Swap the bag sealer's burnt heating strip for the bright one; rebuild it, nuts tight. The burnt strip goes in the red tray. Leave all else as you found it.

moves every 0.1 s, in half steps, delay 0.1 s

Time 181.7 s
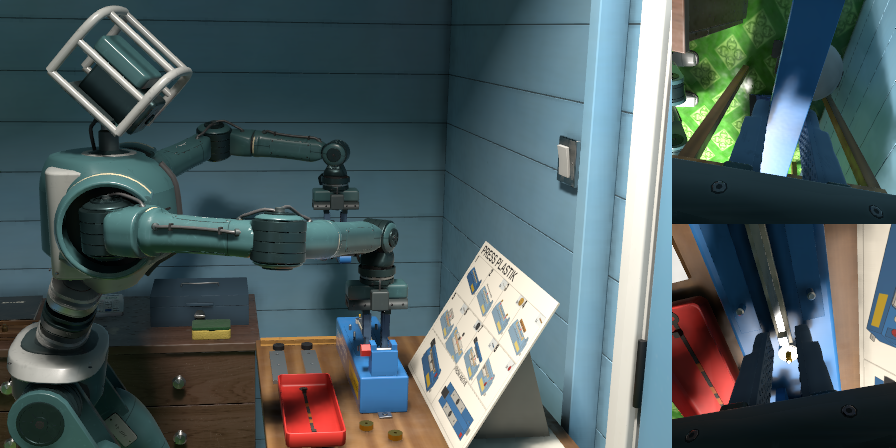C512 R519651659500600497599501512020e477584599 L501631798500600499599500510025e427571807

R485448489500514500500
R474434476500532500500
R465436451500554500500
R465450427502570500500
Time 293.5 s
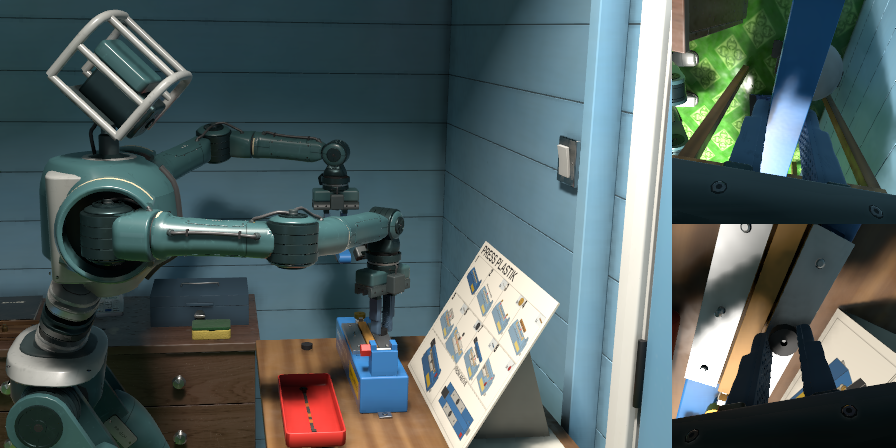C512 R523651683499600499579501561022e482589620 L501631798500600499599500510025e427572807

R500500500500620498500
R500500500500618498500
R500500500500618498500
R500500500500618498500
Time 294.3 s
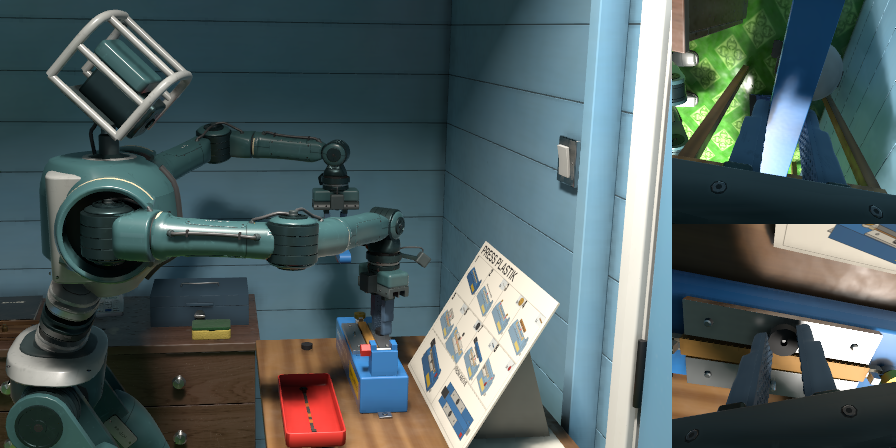C512 R523651683499600500541500409022e482590620 L501631798500600500599500510025e427572807

R500500500500620500500
R500500500500620500500
R500500500500620498500
R500500500500618498500
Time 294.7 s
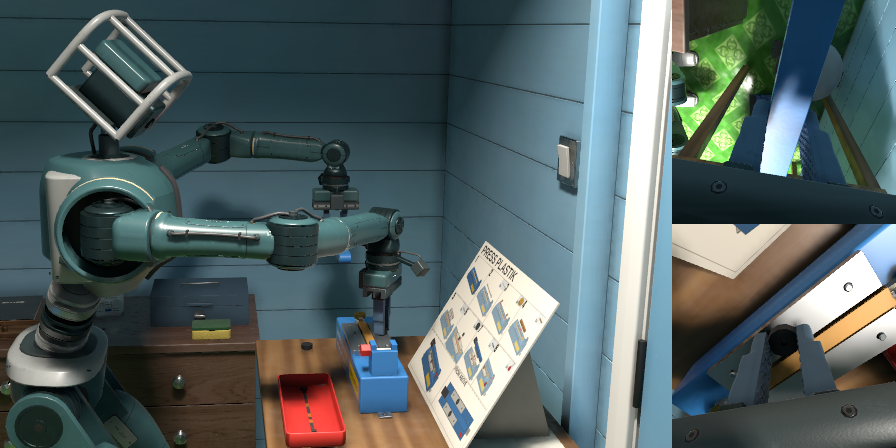C512 R523651683499600499455499411022e482590620 L501631798500600500599500510025e427572807

R500500500502618498500
R500500500502620498500
R500500500502612498500
R500500500500570498500
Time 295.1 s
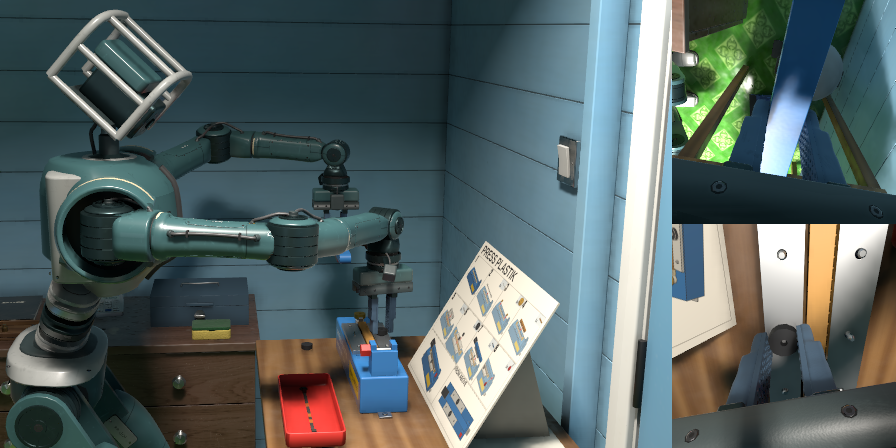C512 R523651683499600499402499479022e482590620 L501631798500600499599500510025e427572807

hold
R500500500500504500500
hold
hold
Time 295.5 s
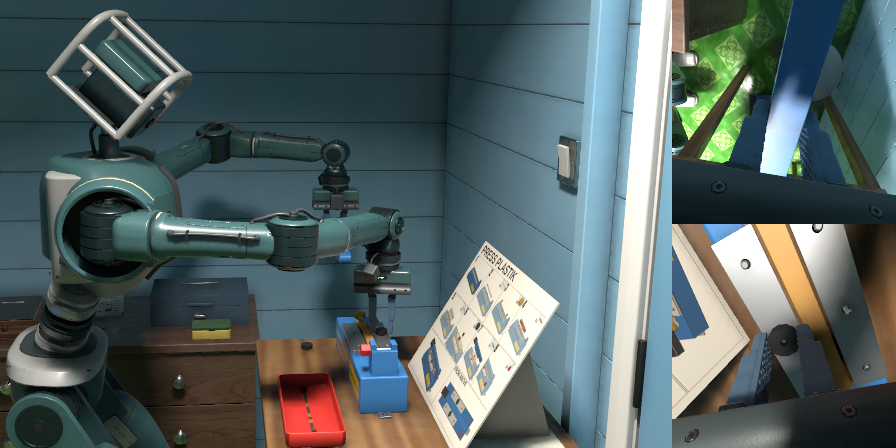C512 R523651683499600499401499510022e482590620 L501631798500600499599500510025e427572807

R500500500500450500511
R500500500500400500500
R500500500500382500500
R500500498500382500500
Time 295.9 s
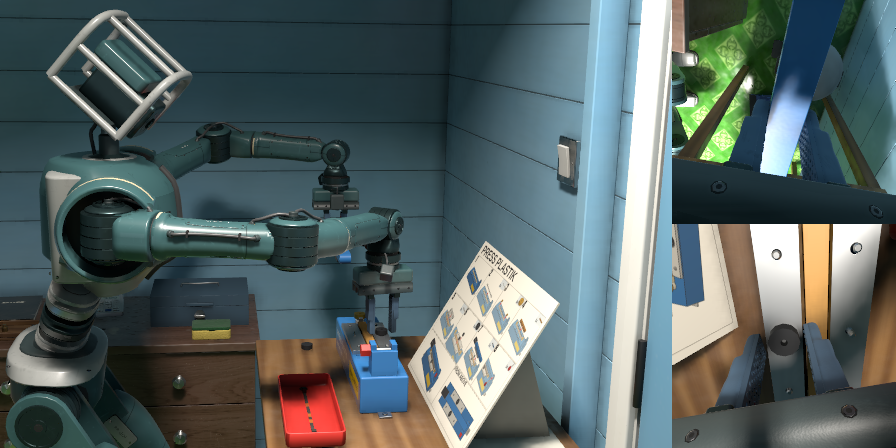C512 R523651683499600499407499464033e482590620 L501631798500600499599500510025e427572807

R500500498500380500500
R500500500498382500500e500492502
R500500500498382500500
R500500500500380502500
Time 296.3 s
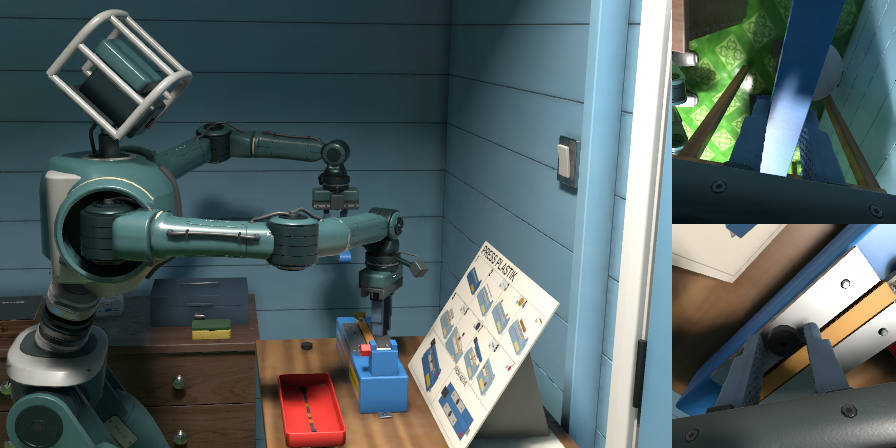C512 R523651683500600499469499405033e482590620 L501631798500600499599500510025e427572807

R500500500500380502500
R500500500500382500500
R498500500500382500500
R498500498498380500500
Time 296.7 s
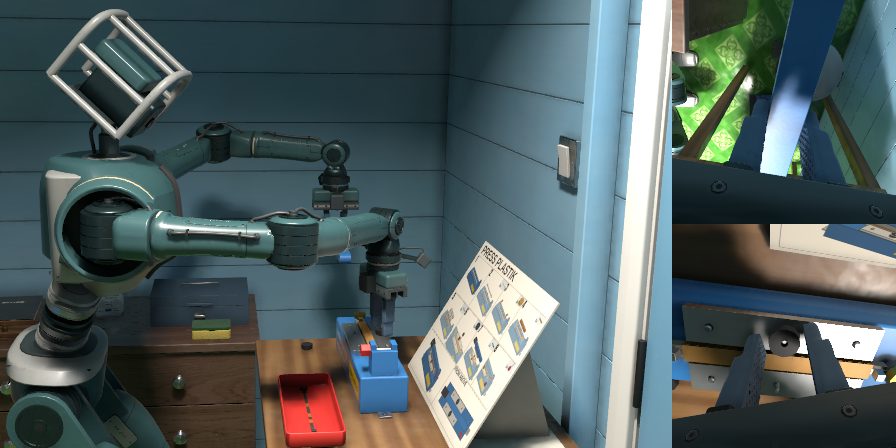C512 R523651683499600500546500411033e482589620 L501631798500600500599500510025e427572807

R500500498498380500500
R500500500500382500500
R500498500500382502500
R500500500500382502500
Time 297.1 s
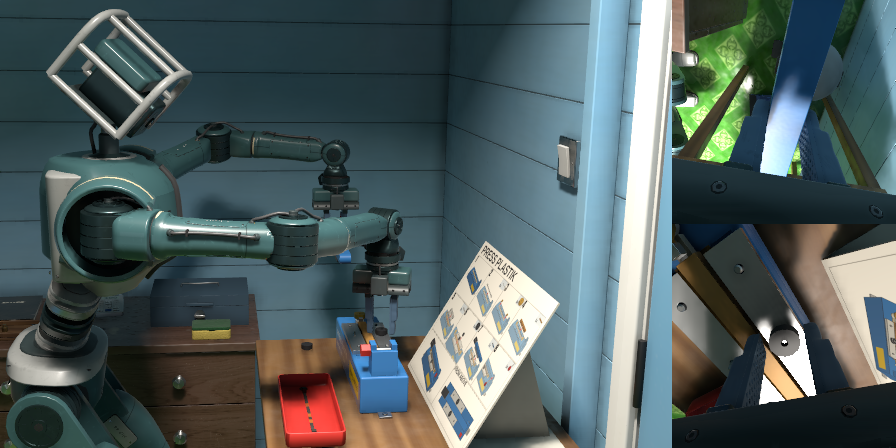C512 R523651683500600499598500481033e482590620 L501631798500600499599500510025e427572807

R500500500500382500500
R500500500500380500500
R500498500498382500500
R500500500498382502500
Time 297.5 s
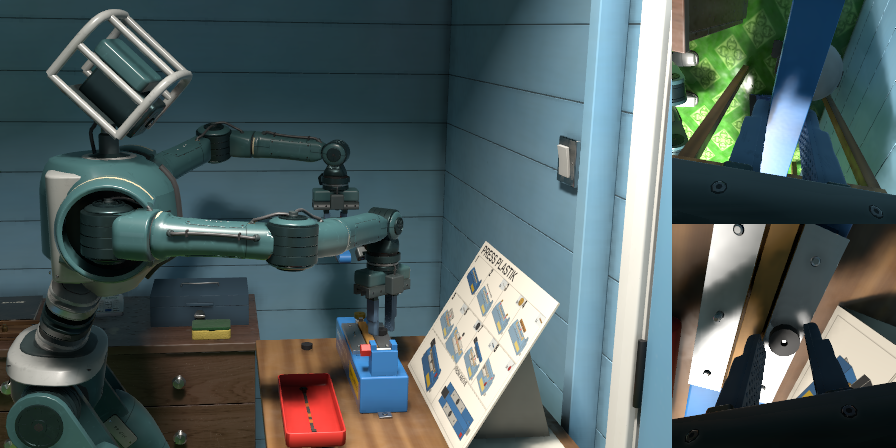C512 R523651683500600500569500572033e482590620 L501631798500600499599500510025e427572807

R500500500498382502500
R500500500500382500500
R500500500500382500500
R500500500500398502467
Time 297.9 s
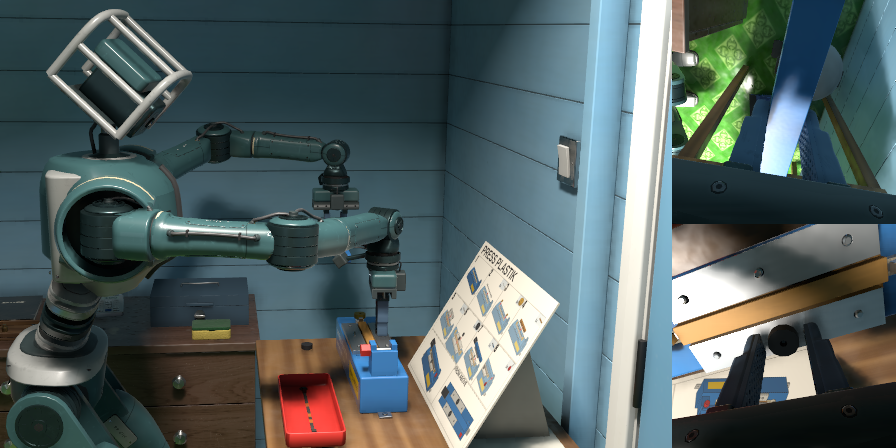C512 R523651683500600499487501599033e482590620 L501631798500600499599500510025e427572807

R500500500500480500500
R498500500500568500500
R498500500500610500500
R498500500500620500500
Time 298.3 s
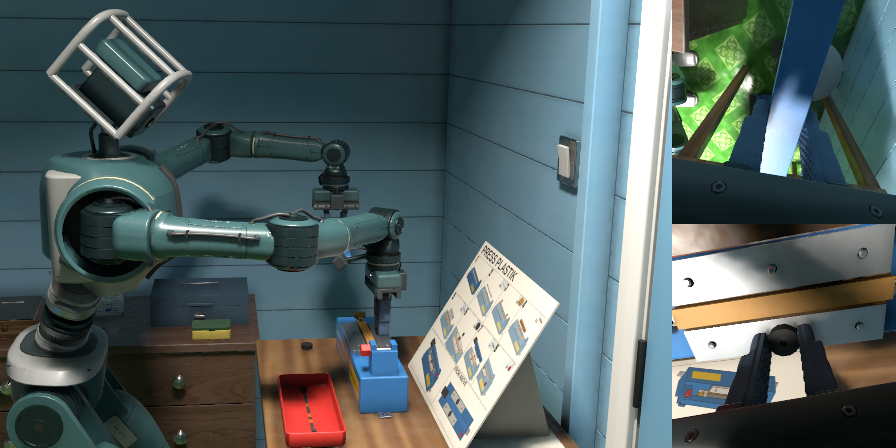C512 R523651683499600499491501600024e482590620 L501631798500600500599500510025e427572807

R498500500500620498500
R498500500500620498500
R498500500502620498500e500496496
R498500500502618500500
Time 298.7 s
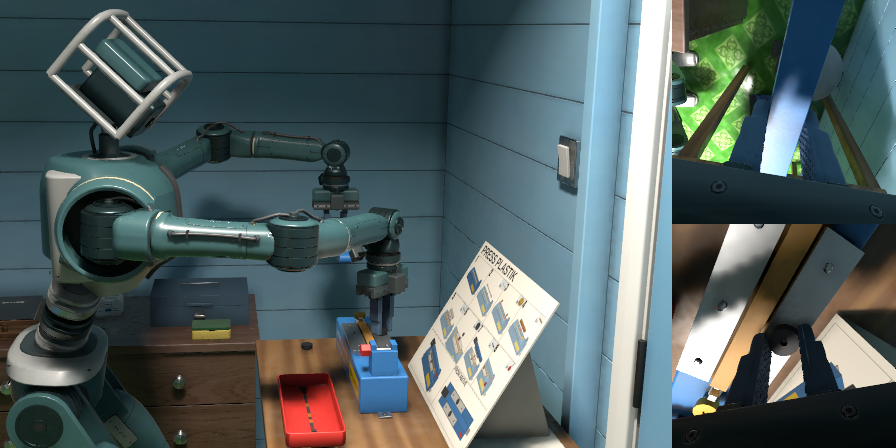C512 R523651683499600499565501576024e482590620 L501631798500600500599500510025e427572807

R500500500502618500500
R500500500502620498500
R500500500500620498500
R500500500500620498500
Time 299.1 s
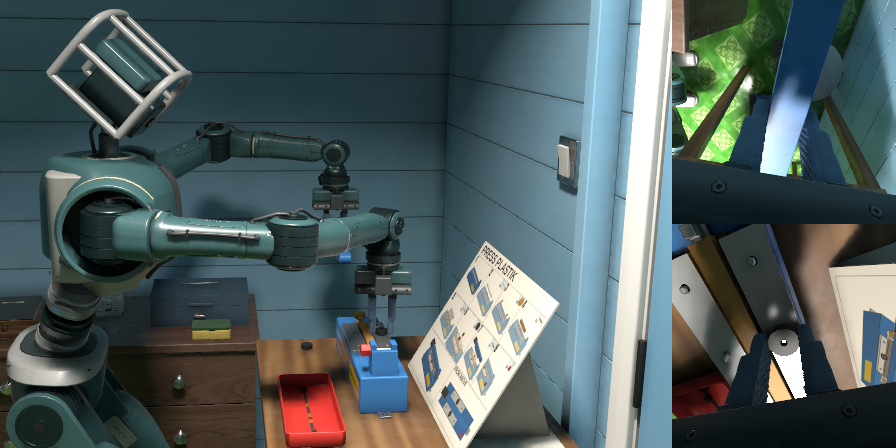C512 R523651683499600499599501486024e482590620 L501631798500600500599500510025e427572807

R500500500500620498500
R500500500500620498500
R500500500500618498500
R500500500500618498500
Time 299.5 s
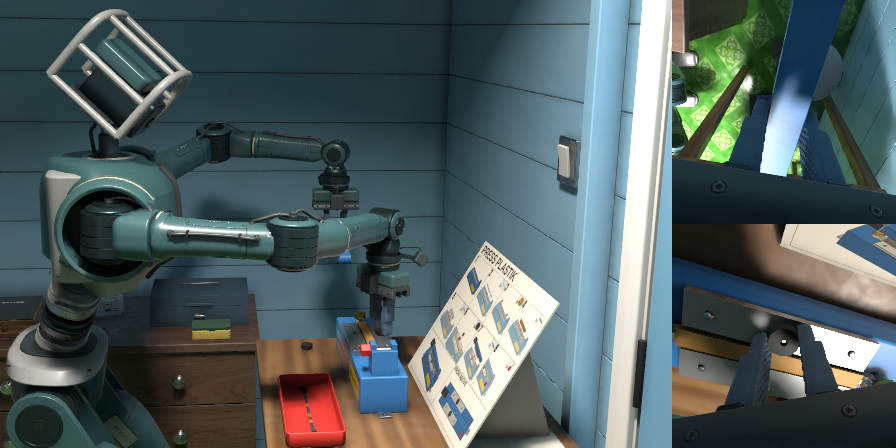C512 R523651683499600499560500420024e482590620 L501631798500600500599500510025e427572807

R500500500500620498500e500490498
R500500500500618498500
R500500500500620498500
R500500500500620498500
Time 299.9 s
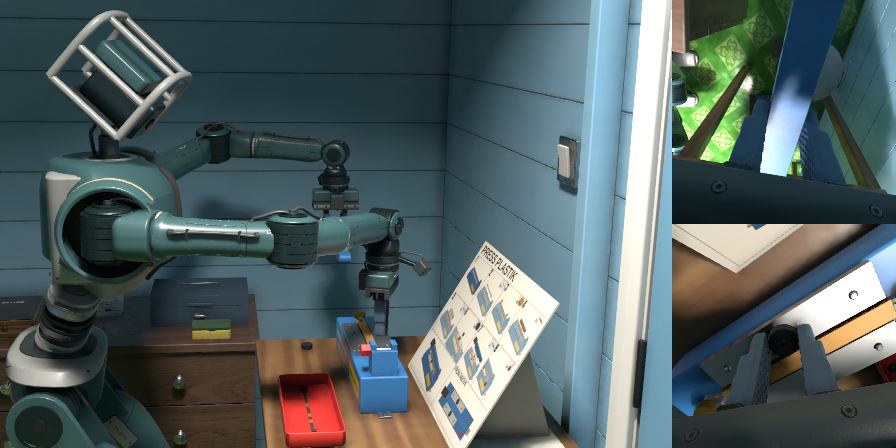C512 R523651683499600500466499406024e482589620 L501631798500600499599500510025e427573807

R500500500500620498500
R500500500500620500500
R500500500502620500500
R500500500502612498500
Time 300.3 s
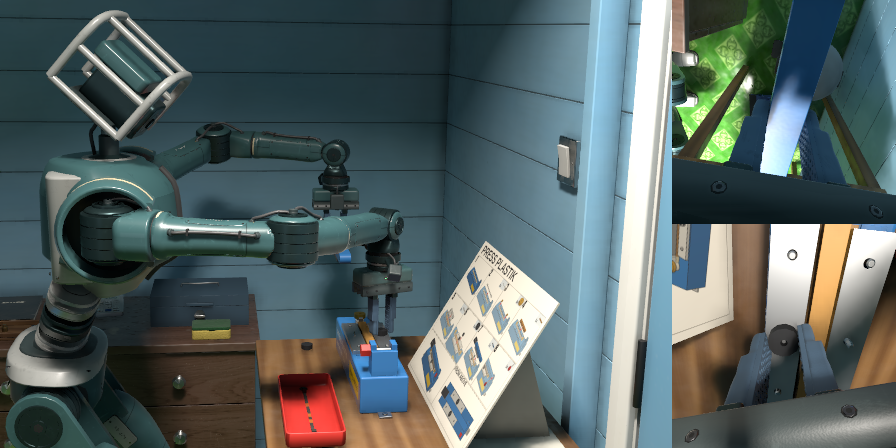C512 R523651683499600499405499468024e482589621 L501631798500600499599500510025e427573807

R500500500500570498500
hold
hold
hold
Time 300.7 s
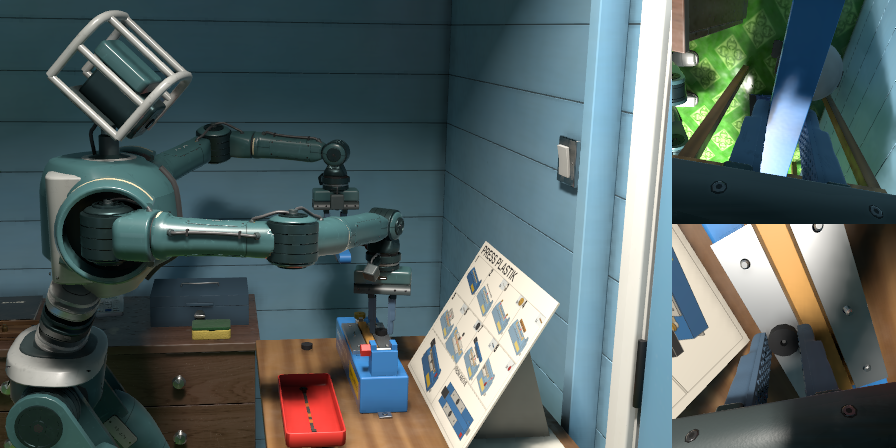C512 R523651683499600499401499510024e482589621 L501631798500600500599500510025e427573807

R500500500500454500510
R500500500500406500500
R500500498500386500500
R500500498500386500500
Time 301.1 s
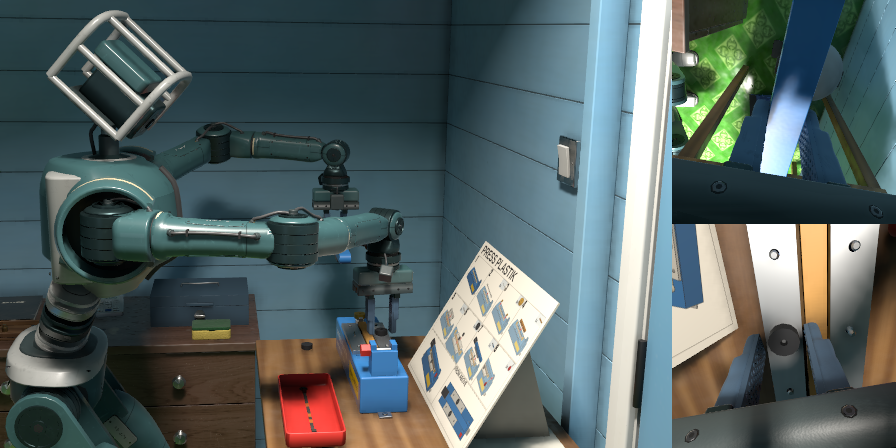C512 R523651683499600499406499466034e482589621 L501631798500600499599500510025e427573807

R500500500500388500500
R500500500500386500500
R500498500500386500500
R500498498498386500500
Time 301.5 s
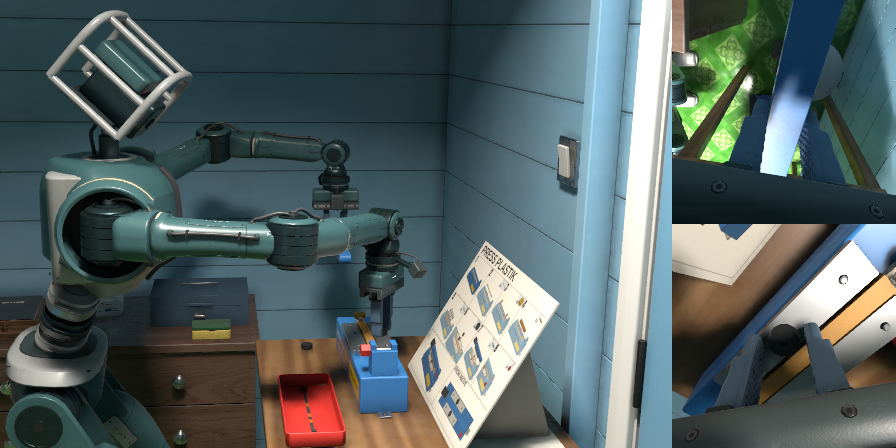C512 R523651683499600500464499407034e482590620 L501631798500600499599500510025e427573807

R500500498498386500500
R500500500500386500500
R500500500500386502500
R500500500500386502500
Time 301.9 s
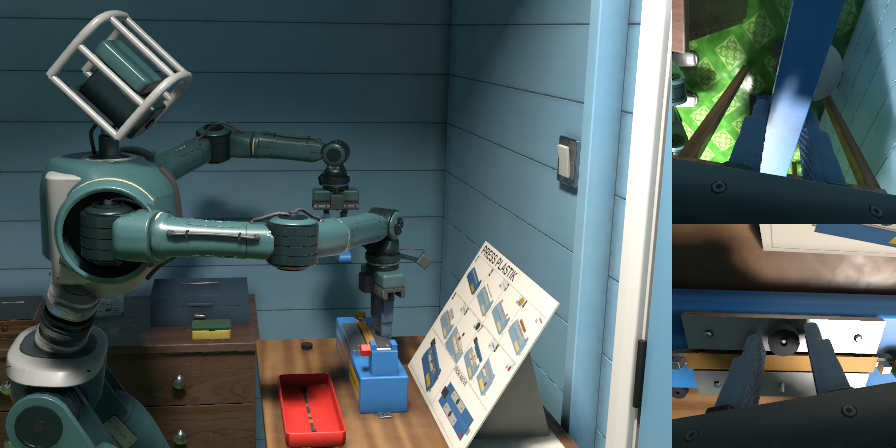C512 R523651683500600499547500412034e482590620 L501631798500600499599500510025e427573807

R498500500500386500500
R498500500500388500500
R500500500500388500500
R500500500500386500500
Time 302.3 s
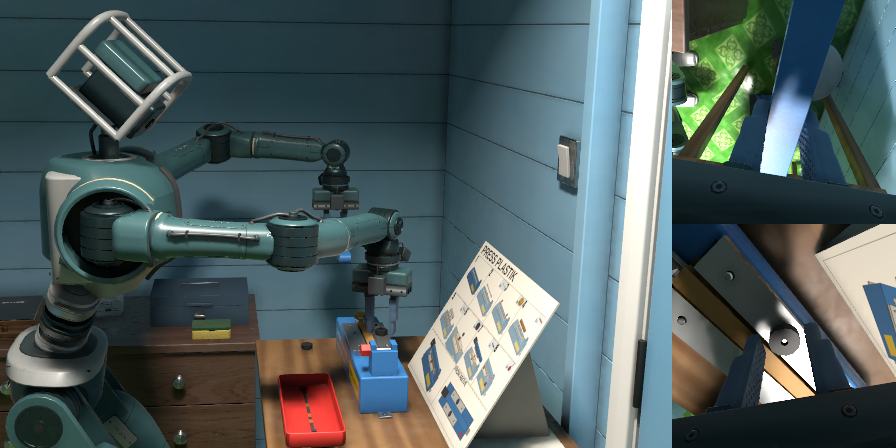C512 R523651683500600499597500477034e482590620 L501631798500600499599500510025e427573807

R500500500498386500500
R500500500498386502500
R500500500500386502500
R500500500500386500500
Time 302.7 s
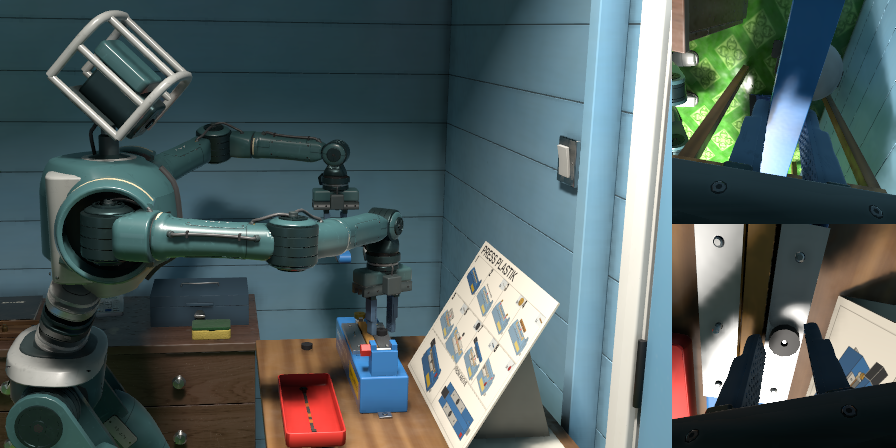C512 R523651683499600499581501559034e482590620 L501631798500600499599500510025e427573807

R500500500500388500500
R500498500498386500500
R500500500498386502500
R500500500500386502500
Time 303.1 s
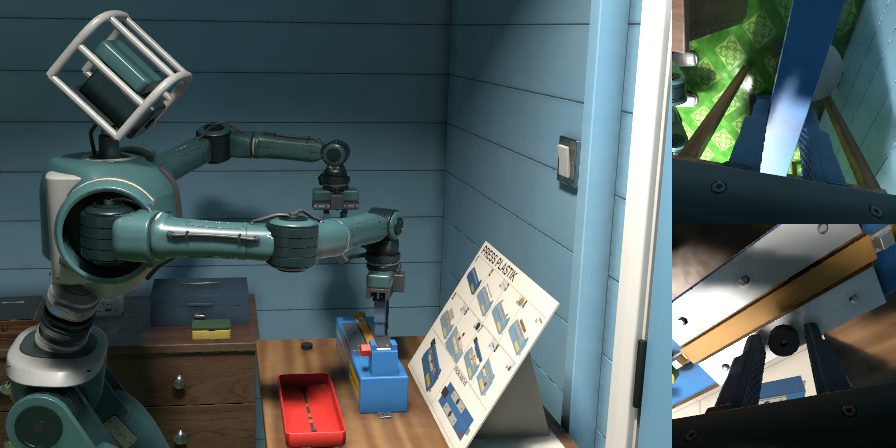C512 R523651683500600499509501600034e482590620 L501631798500600499599500510025e427573807

R500500500500386500500
R500500498500404500466
R500500498500484500500
R500500500500562500500
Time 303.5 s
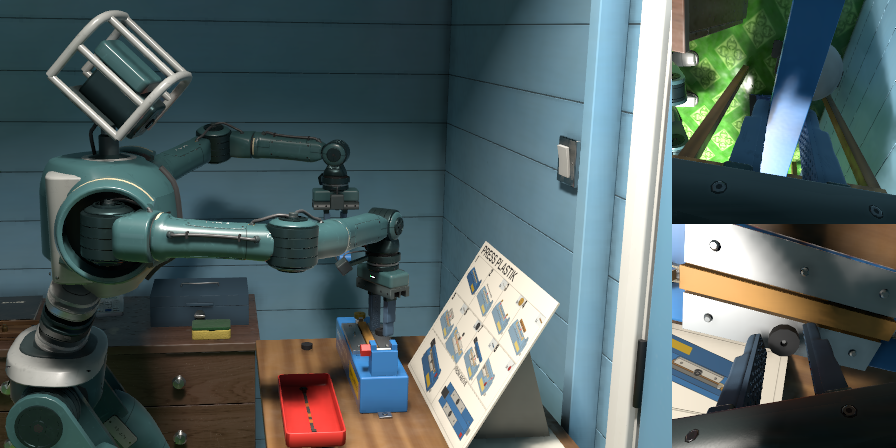C512 R523651683500600500443500582032e482590620 L501631798500600499599500510025e427573807

R500500500500562500500e500494502
R500500500500526500500
hold
hold
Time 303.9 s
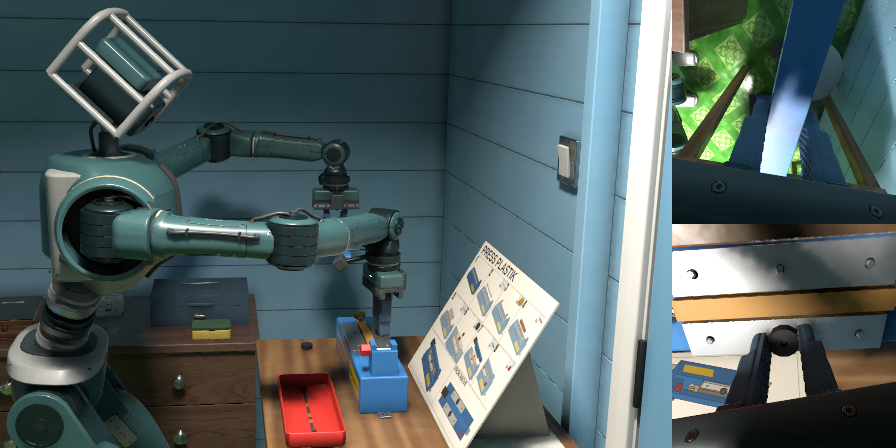C512 R523651683499600500471500596024e482590620 L501631798500600499599500510025e427572807

hold
hold
R500500500500550500500
R500500500500600498500
R500500500500618498500
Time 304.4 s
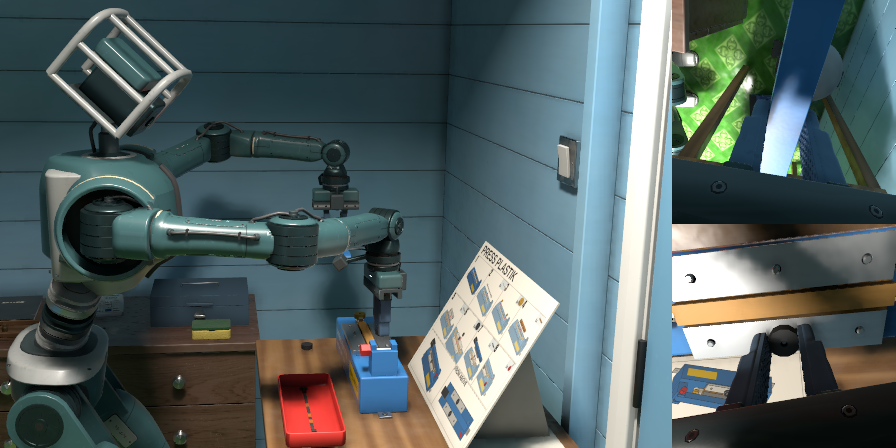C512 R523651683499600499476500597024e482590620 L501631798500600499599500510025e427572807

R500500500500618498500
R500500500500618500500
R500500500502618498500
R500500500502620498500
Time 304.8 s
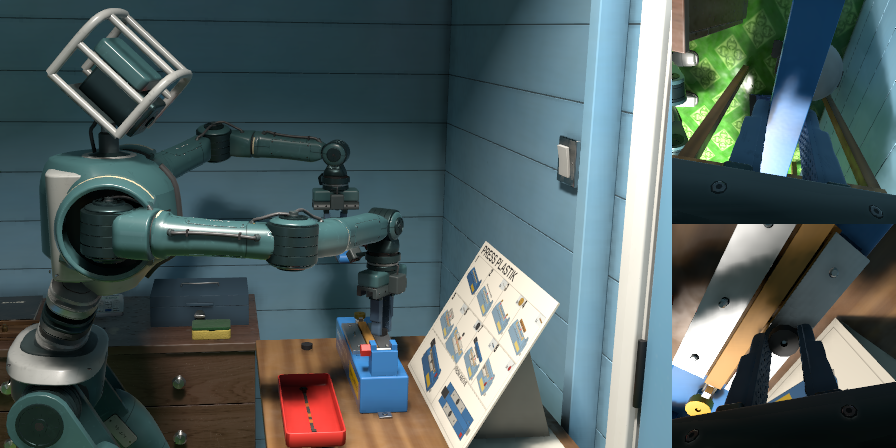C512 R523651683499600499568501574024e482590620 L501631798500600499599500510025e427572807

R500500500502620498500
R500500500502620498500
R500500500500618498500
R500500500500620498500e500494500
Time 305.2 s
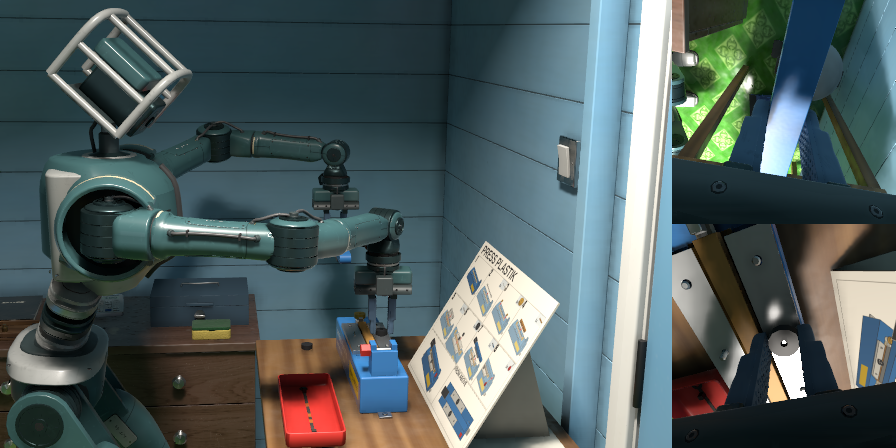C512 R523651683499600499600501493024e482590620 L501631798500600499599500510025e427572807

R500500500500620498500
R500500500500618498500
R498500500500620498500
R498500500500620498500
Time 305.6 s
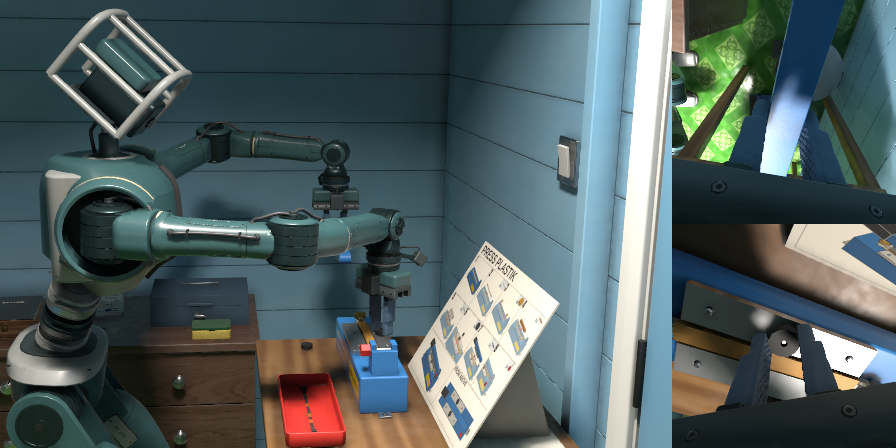C512 R523651683499600499557500418024e482590620 L501631798500600499599500510025e427572807

R498500500500620498500
R498500500500620498500
R498500500500616500500
R498500500500596500500
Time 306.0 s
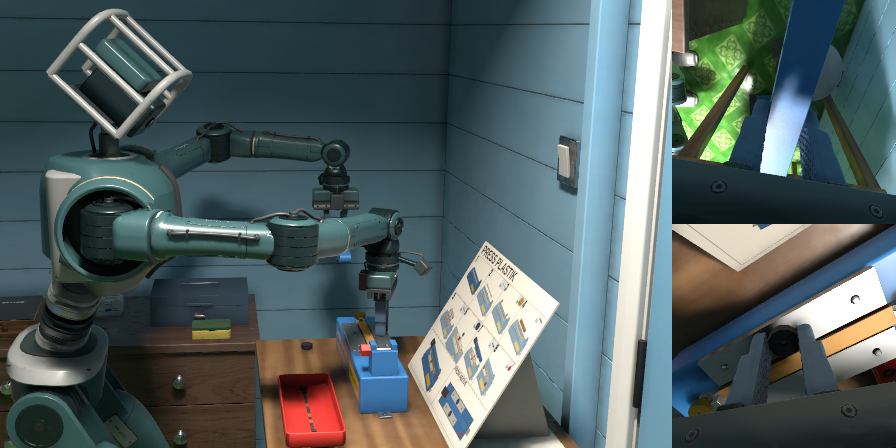C512 R523651683500600499470499404024e482590620 L501631798500600500599500510025e427572807

R498500500500576500500
R498500500502570500500
R498500500502566500500
R500500500500548500500
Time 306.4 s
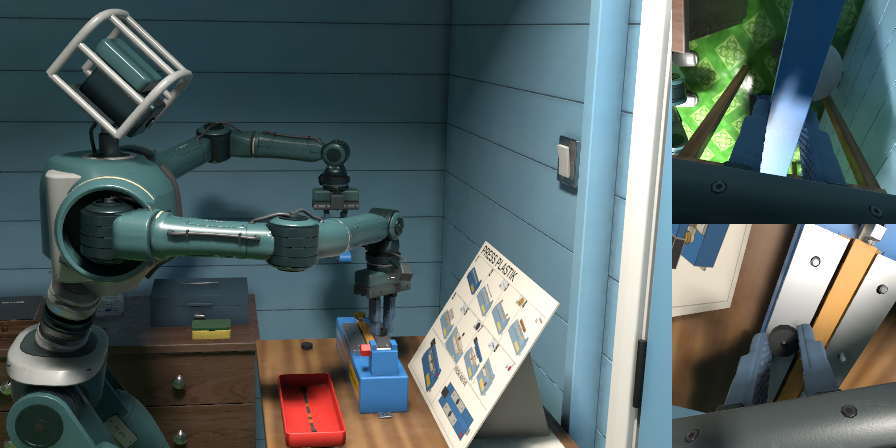C512 R523651683499600499420499441024e482590620 L501631798500600499599500510025e427572807

R500500500500532500500
R500500500500526500500
R500500498500524500500
R500500498500522500500
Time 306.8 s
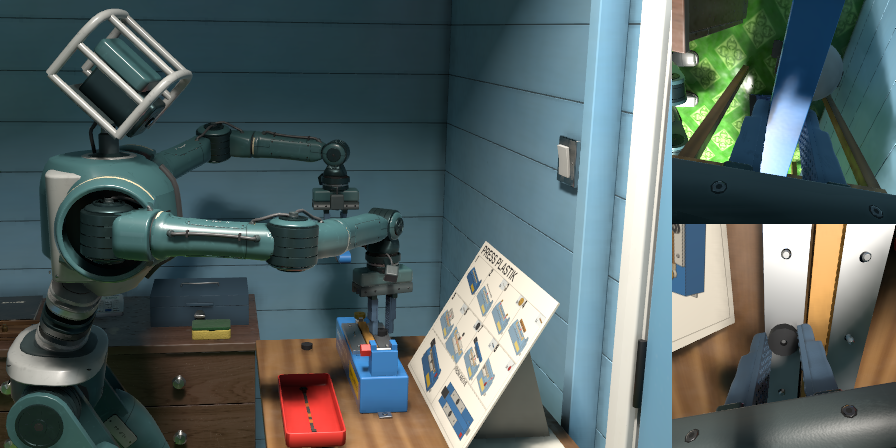C512 R523651683499600499406499466023e482590620 L501631798500600499599500510025e427572807

R500500498500524500500
R500500500500540500500e500490500
R500500500500558500500
R500500500500566498500
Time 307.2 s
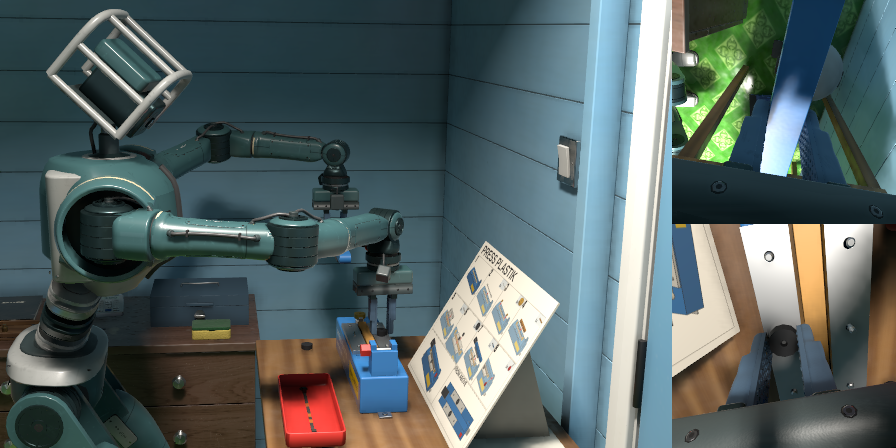C512 R523651683499600499401499487022e482589620 L501631798500600500599500510025e427573807

R500500500500564498500
R500500500500486500500
hold
hold
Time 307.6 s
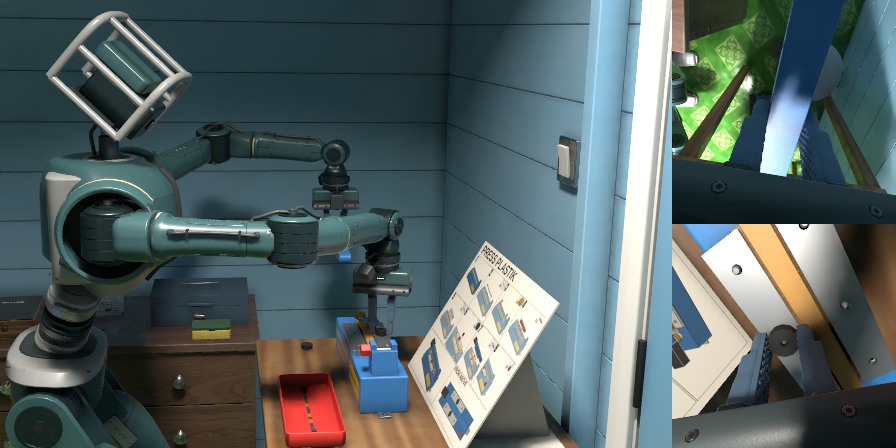C512 R523651683499600499401500513022e482589620 L501631798500600499599500510025e427573807

hold
hold
R500500500500498500512
hold
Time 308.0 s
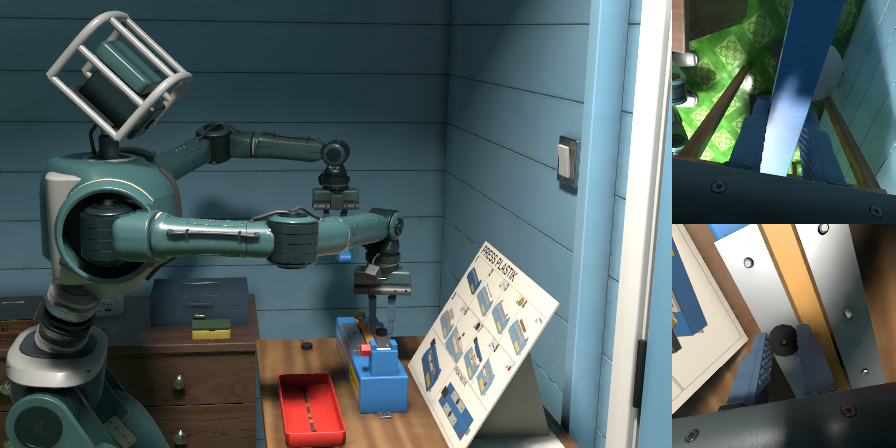C512 R523651683499600499400499506023e482589620 L501631798500600500599500510025e427573807

hold
hold
R500496500
R500484500
R494472503500494500504
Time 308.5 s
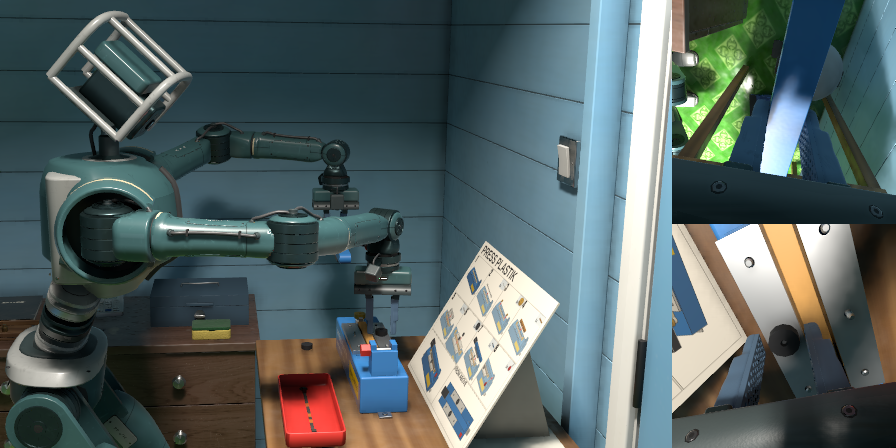C512 R523651683499600499400499505034e482589621 L501631798500600500599500510025e427573807

R479470516500468500500
R465474531500438500500
R455482540500410500500
R452490542500394500500
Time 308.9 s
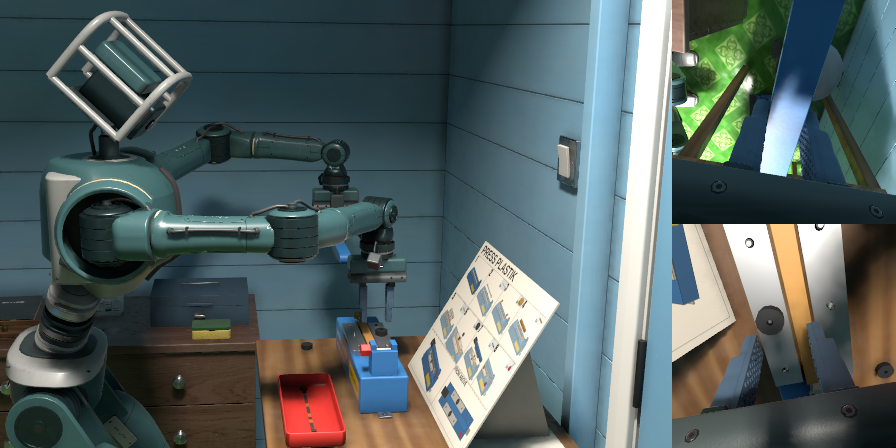C512 R519645686500600499402500481038e482586621 L501631798500600500599500510025e427573807

R452494542500388500500
R452496542500384500500
R450502545500384500500
R450506545500384500500
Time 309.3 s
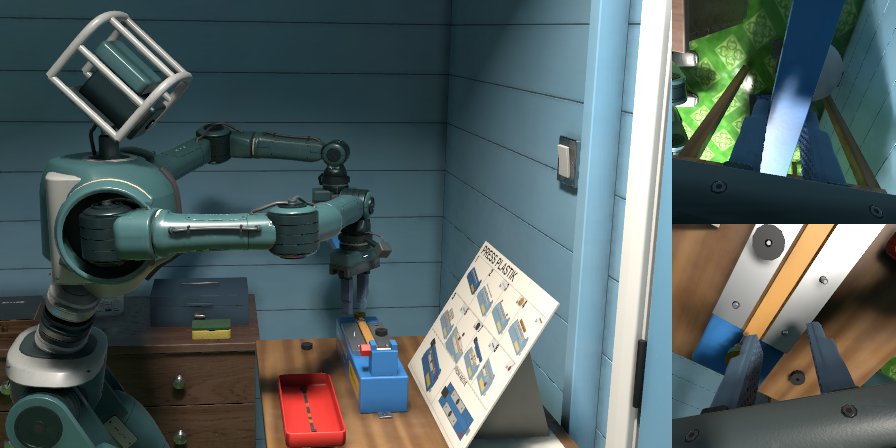C512 R509644695500600500448500415038e482586625 L501631798500600500599500510025e427573807

R452510542500386500500
R451514540500386500500
R453520540500384500500
R455524540500384500500
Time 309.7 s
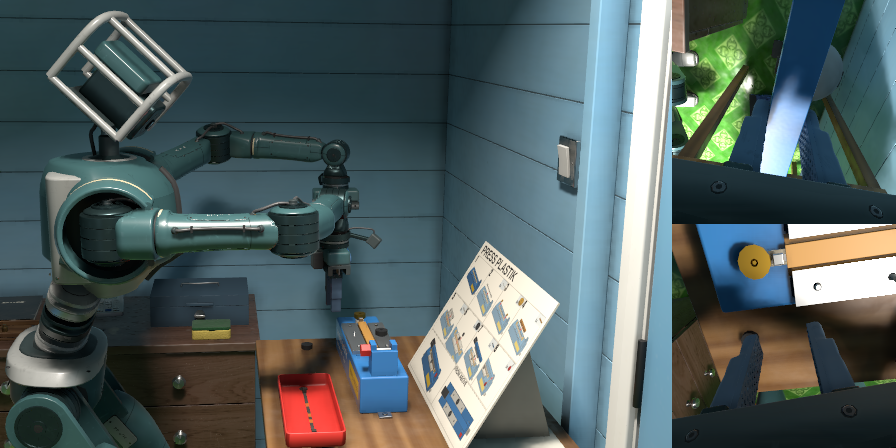C512 R499645704500600501521501402038e482587631 L501631798500600500599500510025e427573807

R457532538498384500500
R463540533498386500500
R470548527500390500500
R478552520500402500500
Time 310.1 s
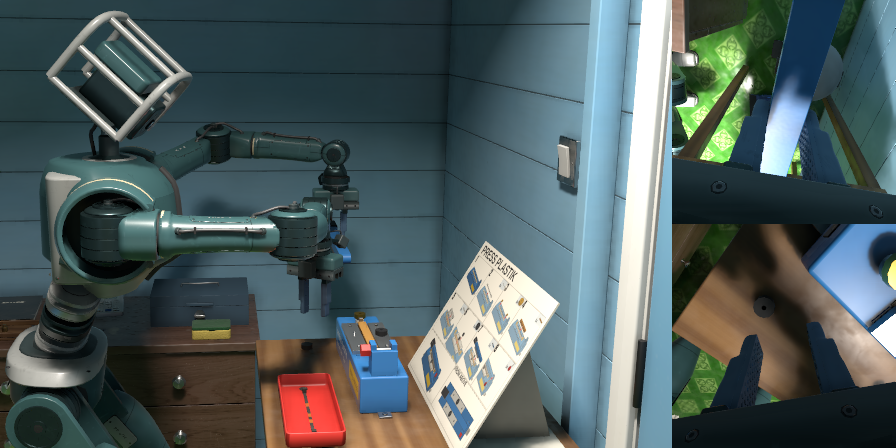C512 R489652713499600500593501463038e481591638 L501631798500600500599500510025e427573807

R487548511500440500500
R492544505500474500500
R498530502500492500500
R500518500
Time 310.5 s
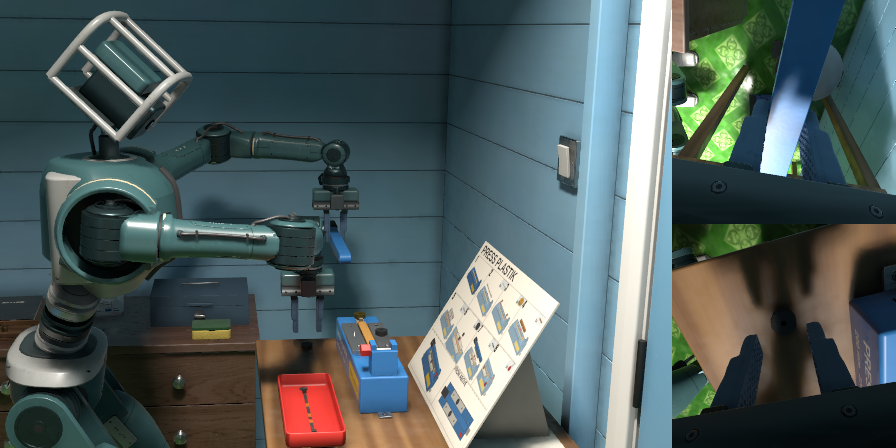C512 R485663716499600500599501511038e480596641 L501631798500600500599500510025e427573807

R500508500
hold
hold
R500512498
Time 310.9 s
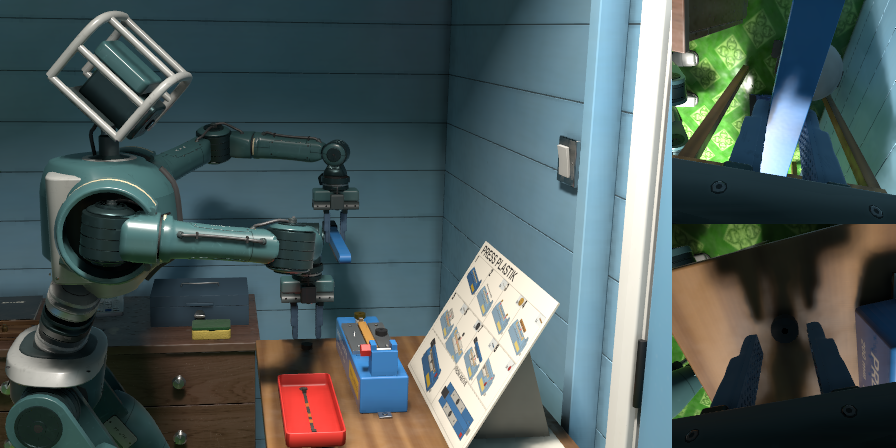C512 R485665716499600500599501512038e480597642 L501631798500600499599500510025e427573807

R502522498
R502526498
R500522500
R498514500
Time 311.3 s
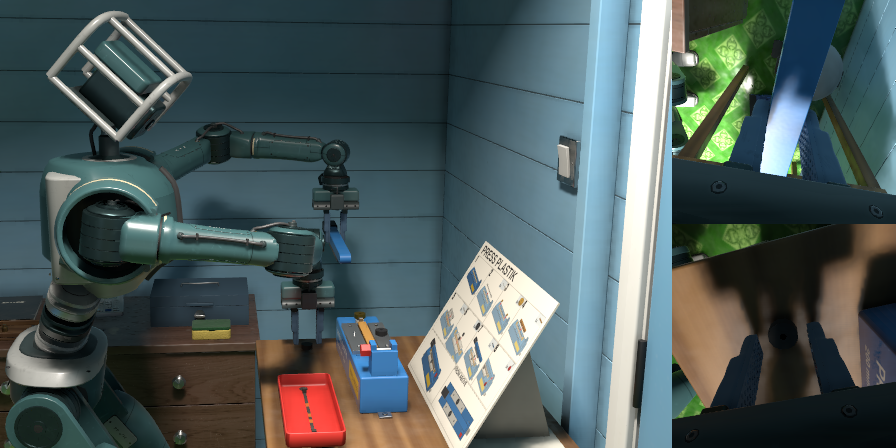C512 R485669716499600500599501512038e480599642 L501631798500600500599500510025e427573807

R500504500
hold
R500500500500500500462
hold
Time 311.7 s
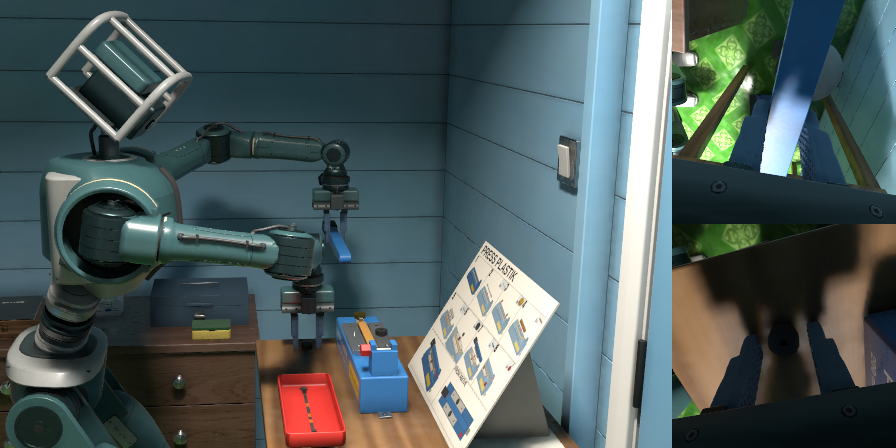C512 R485671716499600500599501512038e479600642 L501631798500600499599500510025e427573807

hold
hold
hold
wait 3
R500486500500498500500
